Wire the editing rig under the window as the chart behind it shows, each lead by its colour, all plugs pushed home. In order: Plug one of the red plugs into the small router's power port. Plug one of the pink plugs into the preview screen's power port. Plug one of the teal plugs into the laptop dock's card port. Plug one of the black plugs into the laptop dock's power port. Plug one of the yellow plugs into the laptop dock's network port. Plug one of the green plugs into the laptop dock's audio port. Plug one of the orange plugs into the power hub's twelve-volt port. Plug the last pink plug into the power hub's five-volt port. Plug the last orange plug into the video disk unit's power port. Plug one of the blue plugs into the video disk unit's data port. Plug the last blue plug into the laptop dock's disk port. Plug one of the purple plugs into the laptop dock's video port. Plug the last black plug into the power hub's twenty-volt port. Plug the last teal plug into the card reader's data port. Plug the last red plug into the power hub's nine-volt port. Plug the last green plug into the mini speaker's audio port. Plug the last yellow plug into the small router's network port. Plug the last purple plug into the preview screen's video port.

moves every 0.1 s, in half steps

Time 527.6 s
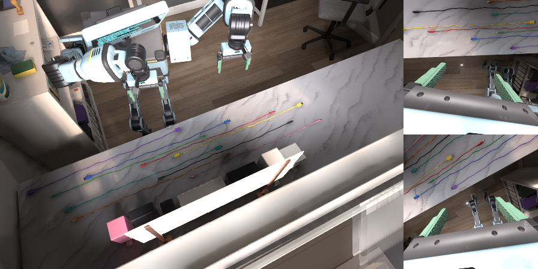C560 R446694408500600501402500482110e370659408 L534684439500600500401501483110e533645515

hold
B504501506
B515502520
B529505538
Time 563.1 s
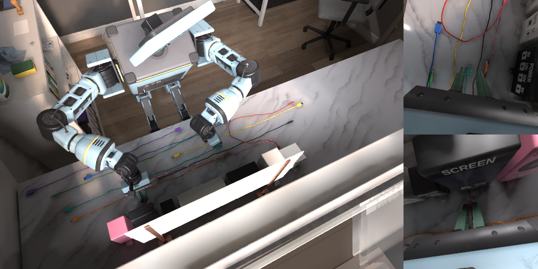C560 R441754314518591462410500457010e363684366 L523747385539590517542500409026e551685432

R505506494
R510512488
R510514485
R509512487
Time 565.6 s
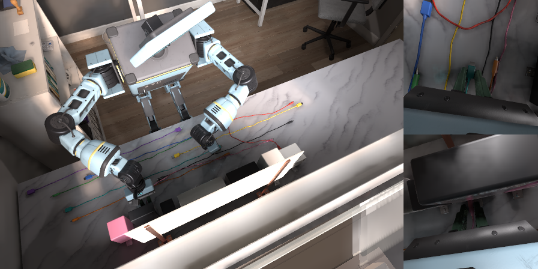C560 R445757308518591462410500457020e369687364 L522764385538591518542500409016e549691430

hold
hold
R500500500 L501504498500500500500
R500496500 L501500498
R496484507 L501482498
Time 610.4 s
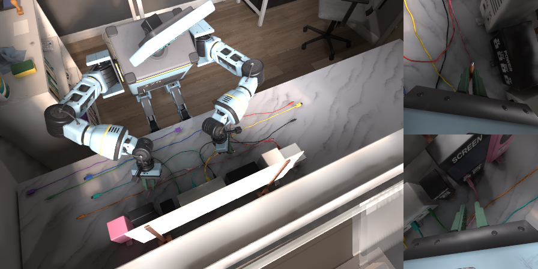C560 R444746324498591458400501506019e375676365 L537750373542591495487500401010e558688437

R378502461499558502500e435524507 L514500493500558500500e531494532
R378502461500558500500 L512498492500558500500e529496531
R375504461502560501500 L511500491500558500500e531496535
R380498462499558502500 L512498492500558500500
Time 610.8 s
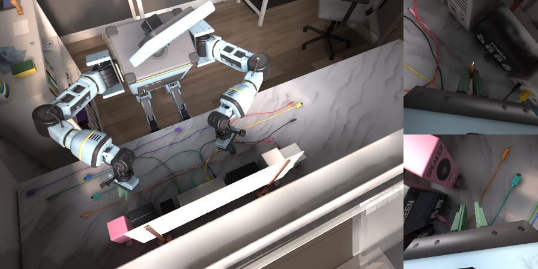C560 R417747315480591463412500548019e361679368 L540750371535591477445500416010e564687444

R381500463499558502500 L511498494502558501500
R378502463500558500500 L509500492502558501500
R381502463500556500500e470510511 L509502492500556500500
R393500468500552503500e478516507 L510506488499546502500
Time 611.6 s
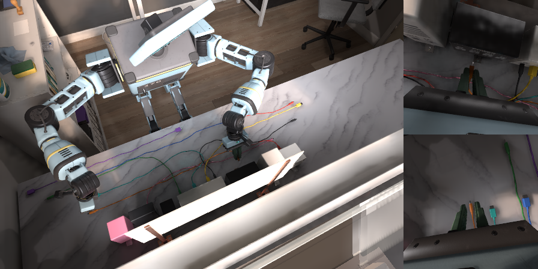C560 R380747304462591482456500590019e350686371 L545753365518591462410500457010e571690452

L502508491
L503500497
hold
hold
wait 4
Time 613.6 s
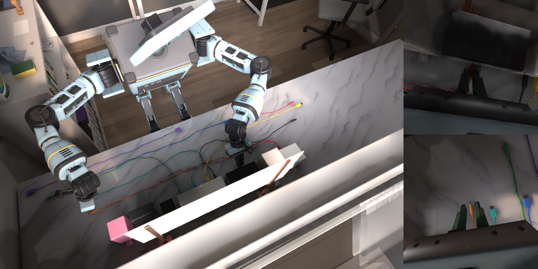C560 R381747304462591481456500590019e350685371 L548757359518591462410500457010e569694448

R500500500 L506500487
L510500479e492496491
L510500479
hold
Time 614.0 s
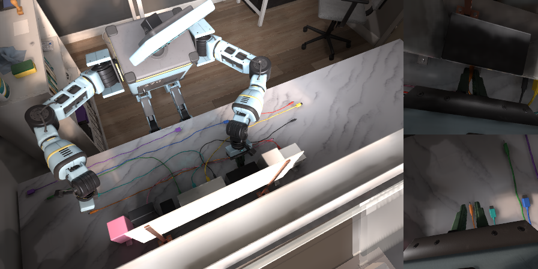C560 R381747304462591481456500590019e350685371 L549758357518591463410500457010e567693447

L501500496
L499498502
hold
hold
hold
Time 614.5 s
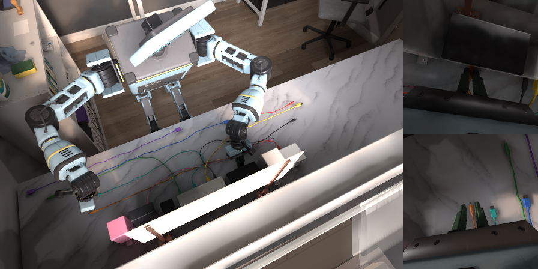C560 R381747304462591481456500590019e350685371 L549758357518591462410500457010e568693447

L499498502500500500510
hold
hold
hold
L500498500
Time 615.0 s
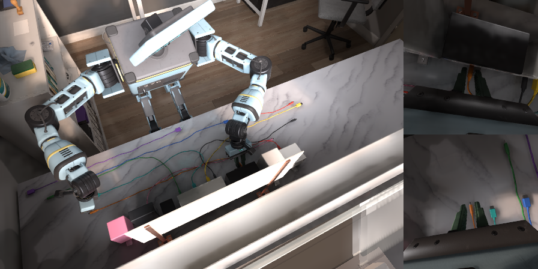C560 R381747304462591481456500590019e350685371 L548757357518591462410500457020e568693447

L500496500
L496486507
L493472518
L491462529500498500500
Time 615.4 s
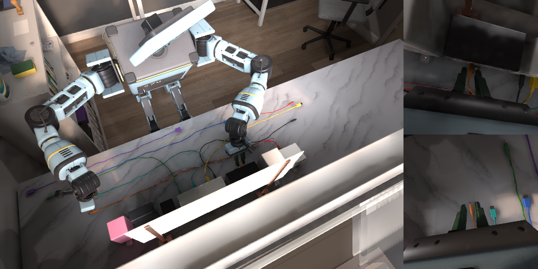C560 R381747304462591481456500590019e350685371 L548754359518591462410500457020e569692449

L490458542500492500500
L502466549500480500500
L523478547500466500500e513478525
L541490541502456501500e507486519
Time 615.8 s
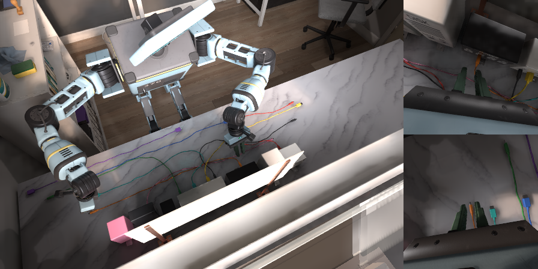C560 R381747304462591481456500590019e350685371 L549747369524590464417500444020e572687455

L552496537502448501500e507492514
L555504537502444501500e506500511
L558498534500444500500e506500511
L558502537501444498500e503500505
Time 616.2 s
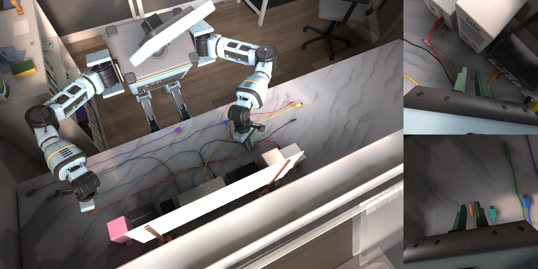C560 R381747304462591481456500590019e350685371 L560746377535591477446499416020e574686458

L558502537501442498500e503496508
L556500536500444500500
L556500536500444500500
L555500537500444500500
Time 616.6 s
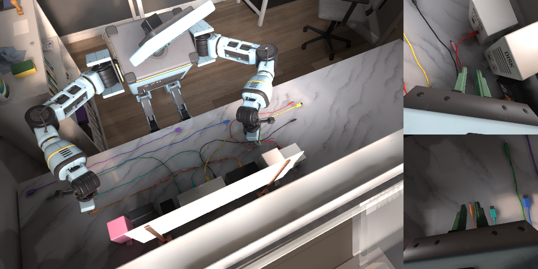C560 R381747304462591481456500590019e350685371 L573747385542591494486500401020e575687460

L554502536501444498500
L551502533501448498500
L543500530500454500500e503502503
L531500522500466500500e503498505
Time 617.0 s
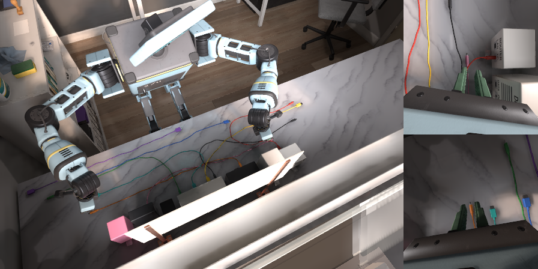C560 R381747304462591481456500590019e350685371 L584747392541591511525500403020e576688461

L518500513500480500500e502500501
L509500505e499498502
L503498503500498500500
L500498500
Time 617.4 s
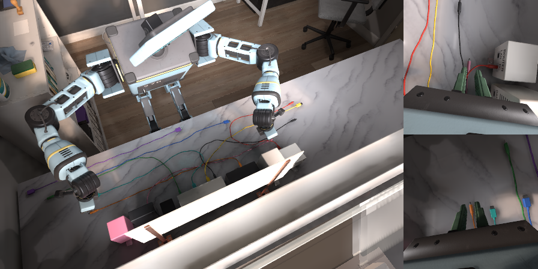C560 R381747304462591481456500590019e350685371 L586747394539591514534500406020e576687461

hold
hold
hold
L510508506500498500500
L524518512501494498500
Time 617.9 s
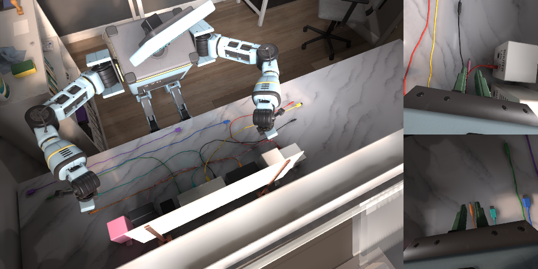C560 R381747304462591481456500590019e350685371 L587747394539591515535500406020e576688461

L544534522501490498500
L556548527498490499500
L548556523498492499500
L529556515500494500500
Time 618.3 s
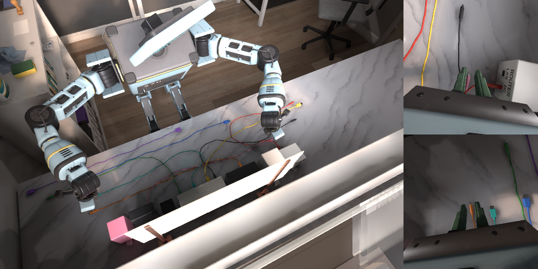C560 R381747304462591481456500590019e350685371 L597757399539590518541500409020e578693465

L513546506
L504534501
L496518499e498504493
L488506495e497494495
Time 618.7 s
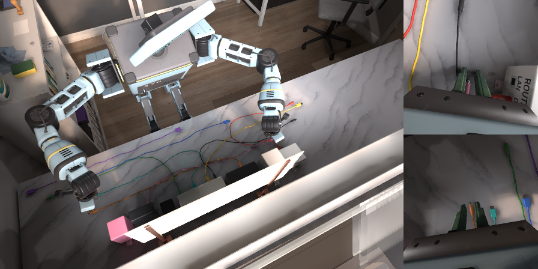C560 R381747304462591481456500590019e350685371 L599764400539590518543500410020e578696464

L479502490
L472502486
L468502485
L469502487
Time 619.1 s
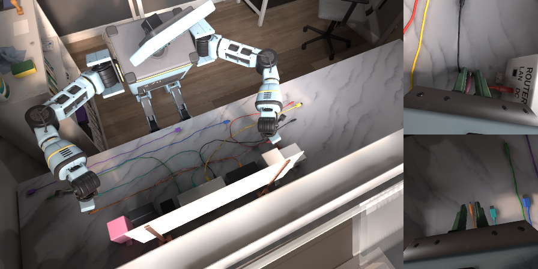C560 R381747304462591481456500590019e350685371 L594764398539590518543500410020e577696462

L472504486
L476504488
L484504491
hold
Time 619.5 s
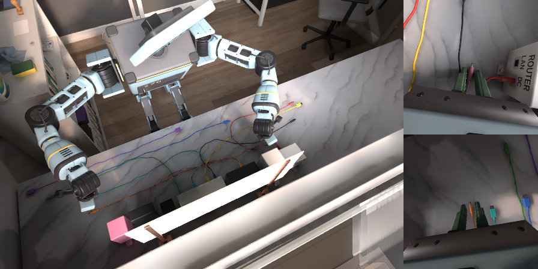C560 R381747304462591481456500590019e350685371 L590764396540590519543500410019e576696459

hold
hold
hold
L494504498499500502481
hold
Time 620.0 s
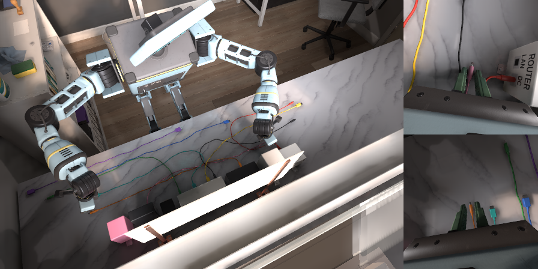C560 R381747304462591481456500590019e350685371 L590764396540590519543500410019e576696459

hold
hold
hold
L501500498
L501490498
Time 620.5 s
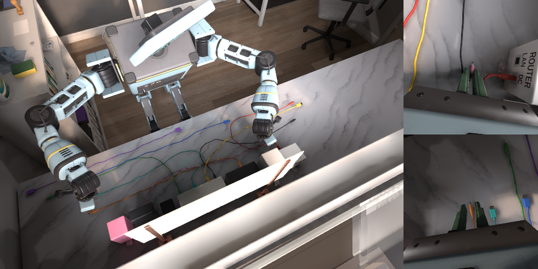C560 R381747304462591481456500590019e350685371 L589764396539590518543500409010e576696459

L501466498
L497444497500502500500
L484442491500512500500e499470502
L469450484500524500500e497470500
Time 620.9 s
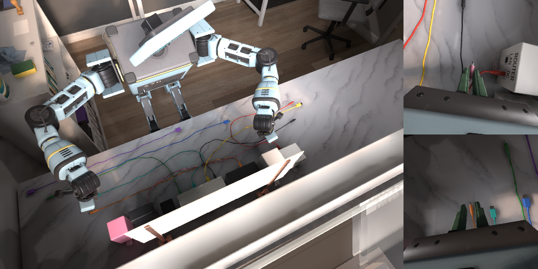C560 R381747304462591481456500590019e350685371 L588755395539590516539500408010e576692460

L448470471500538500500e494480492
L432488462502550501500e490488484
L422496456502556501500e487492478
L420498455500558500500e487492478
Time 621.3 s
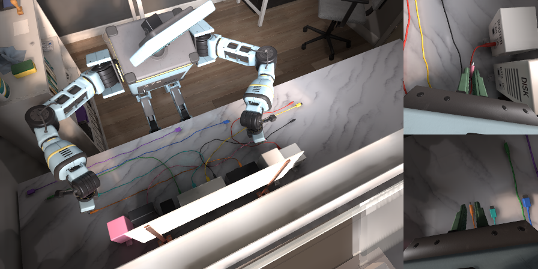C560 R381747304462591481456500590019e350686371 L574750387543590503505500400010e574688458

L420500455499558502500e487492478
L419500456499560502500
L417498455500560500500
L416500456500558500500
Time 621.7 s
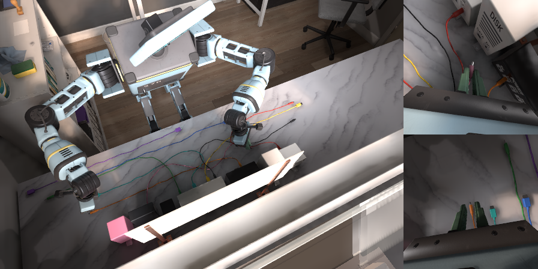C560 R381747304462591481456500590019e350685371 L557750377539590484461500408010e571687453

L416500456500558500500e481496473
L418500458500558500500e481494476
L419498456499558502500e481498476
L420502458500556503500
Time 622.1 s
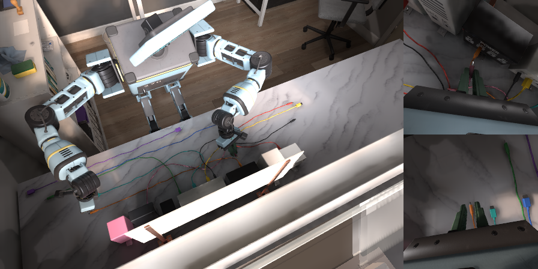C560 R381747304462591481456500590019e350686371 L538750368529590468425500433010e567687447

L436506458502546501500
L456510459500534500500
L482514463499520502500
L501516472499510502500
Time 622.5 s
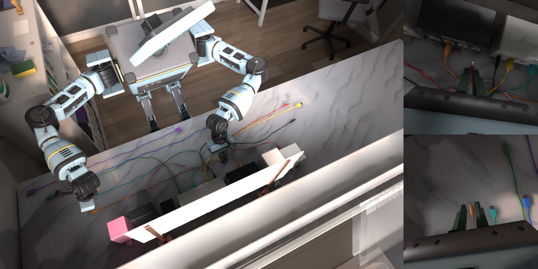C560 R381747304462591481456500590019e350686371 L528752359519591462410500456010e562690441

L507512482
L504506490
hold
hold
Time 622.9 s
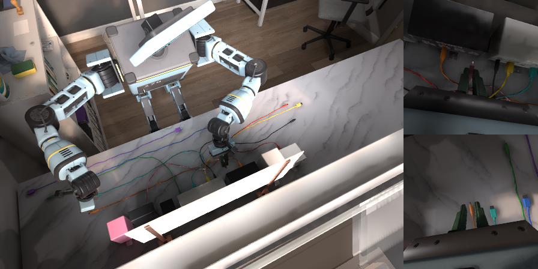C560 R381747304462591481456500590019e350686371 L529754356518591462410500457010e562691440

hold
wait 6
L504508493
L508514488
L507518485
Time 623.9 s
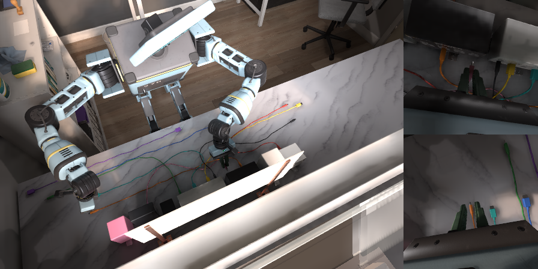C560 R381747304462591481456500590019e350686371 L530755355518591462410500457010e561692440

L509514484
L507508485
L506504487e492494493
L506500487e492492493
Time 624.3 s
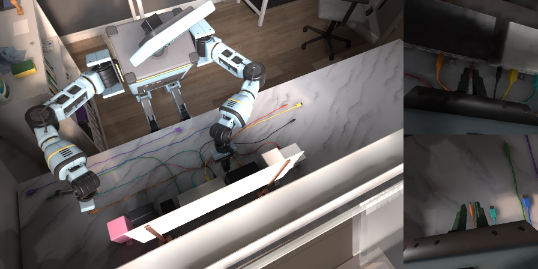C560 R381747304462591481456500590019e350685371 L532758352518591462410500457010e560693438

L506498487e494498495
L506500490498498499500e497502497
Le498500499
hold
